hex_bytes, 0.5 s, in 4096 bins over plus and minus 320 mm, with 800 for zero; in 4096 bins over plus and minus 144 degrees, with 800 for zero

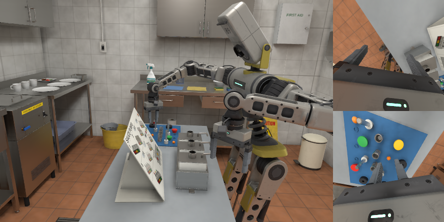R -71 483 1408, 0 100 0, -90 0 -44, 34. L 211 374 696, -1 100 0, -67 0 74, 110. Base. Camera 607, 1 29 96, 100 -2 0

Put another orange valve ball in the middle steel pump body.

76A7F18367FC80380DB02800800800800800800000800800800
